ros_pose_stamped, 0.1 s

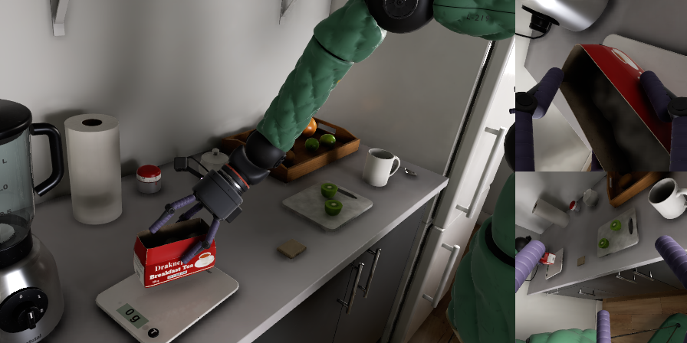R 454 -52 325, 30 88 -37, 86 -42 -29, 102. L 130 724 120, -39 67 -63, 91 17 -38, 77. Camera -505 648 594, 89 -9 -45, -5 -99 11
right_pose: {position: {x: 0.4540, y: -0.0518, z: 0.3247}, orientation: {x: -0.741, y: -0.368, z: -0.401, w: 0.393}}
right_gripper: {position: 0.1020}
left_pose: {position: {x: 0.1304, y: 0.7245, z: 0.1197}, orientation: {x: -0.633, y: -0.644, z: -0.111, w: 0.416}}
left_gripper: {position: 0.0770}

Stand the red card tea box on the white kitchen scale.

right_pose: {position: {x: 0.4549, y: -0.0510, z: 0.3244}, orientation: {x: -0.741, y: -0.368, z: -0.401, w: 0.393}}
left_pose: {position: {x: 0.1215, y: 0.7168, z: 0.0930}, orientation: {x: -0.637, y: -0.640, z: -0.111, w: 0.416}}
left_gripper: {position: 0.0749}
